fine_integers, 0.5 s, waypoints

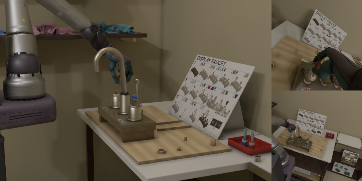R 474 33 185, 6 3 -100, 90 -44 5, 16, tips 15 29 124, 23 59 125, 7 61 126, -10 42 56, -22 42 51. Base. Camera -380 -1370 479, 54 82 -20, 84 -55 0
47377,3324,18528,26536,16598,1102,1603,1505,2887,12398,2333,5902,12546,650,6078,12594,-1011,4240,5584,-2212,4161,5078,0,0,0

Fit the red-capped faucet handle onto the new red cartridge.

44172,2023,19404,26529,16596,1106,137,1765,5600,11376,2106,4438,11968,529,4540,11824,-1022,4261,5567,-2165,4165,5105,-7,-2,2
